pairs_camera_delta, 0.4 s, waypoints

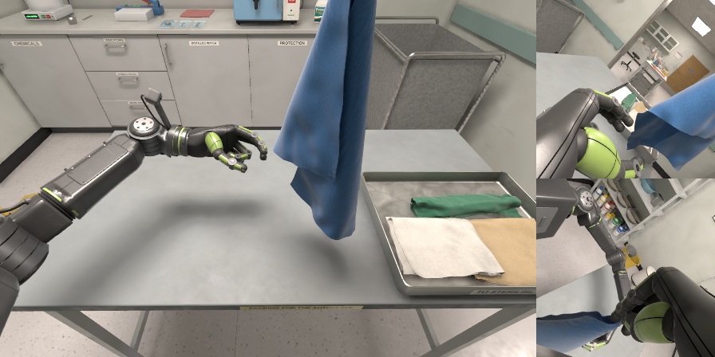R 79 -238 209, -8 61 79, -90 29 -32, 0, tips 15 56 119, 24 47 125, 5 38 120, -10 43 56, -22 42 51. L -32 -38 510, 73 58 -36, -67 52 -53, 41, tips 15 -19 124, 23 -74 125, 7 -75 125, -10 -40 66, -22 -39 59. Base. Head 0 44. Camera 1343, 0 -72 -70

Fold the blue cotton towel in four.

R: position x=+0 y=+0 z=-1 rotation rx=+0.0 ry=+0.0 rz=-0.1 thumb thumb_x=+3 thumb_y=+13 thumb_z=-8 index index_x=-4 index_y=-11 index_z=-5 middle middle_x=-1 middle_y=-4 middle_z=-2 ring ring_x=+0 ring_y=+0 ring_z=+0 little little_x=+0 little_y=+0 little_z=+0 | L: position x=+34 y=+8 z=-11 rotation rx=-0.8 ry=+4.3 rz=+2.8 grip=+1 thumb thumb_x=+0 thumb_y=+0 thumb_z=+0 index index_x=+0 index_y=-1 index_z=+0 middle middle_x=+0 middle_y=+0 middle_z=+0 ring ring_x=+0 ring_y=+0 ring_z=+0 little little_x=+1 little_y=+0 little_z=+0 | base forward=+0 left=+0 turn_left=+0.0
